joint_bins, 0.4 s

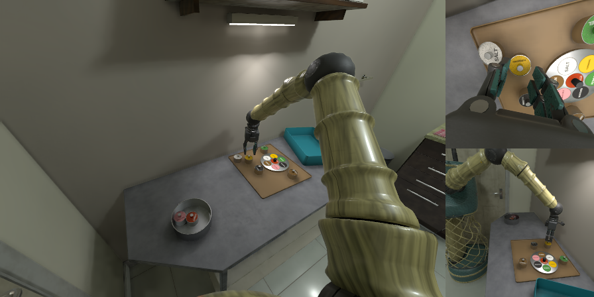R joints 123 30 7 75 -29 -49 22, 853 -507 100, 0 0 -100, -41 -91 -1, 46. Torso joints 654. Base. Camera 132 -34 719, 76 -30 -58, -37 -93 0

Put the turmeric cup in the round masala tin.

123 128 129 126 129 131 127 104 128 128 128 128
